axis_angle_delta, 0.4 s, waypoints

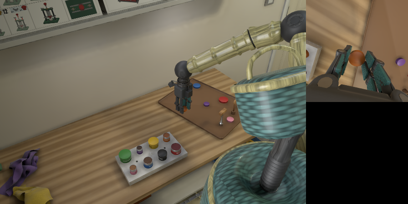R 718 -76 101, 1 0 -100, 35 -94 1, 38. Camera -194 346 949, 75 -21 -63, -32 -94 -7

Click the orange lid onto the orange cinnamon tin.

position: -9.5 11.5 0.3; rotation: 0.64 0.76 0.10 0.4; gripper: 2.9
